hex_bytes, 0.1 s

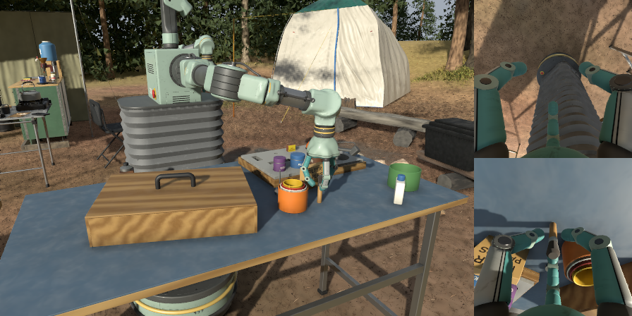R 247 397 935, -1 100 0, -85 0 -53, 30, tips 0 -23 147, 20 12 146, -20 11 146. L -165 221 1909, 0 100 1, 99 0 12, 85, tips 0 51 147, 44 -26 146, -44 -25 147. Base. Camera 462, -1 32 95, 100 2 0

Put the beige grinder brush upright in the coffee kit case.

800800800800800800C9680080080080080080080080080080080080080080080064F800800800800800800800800800800800800
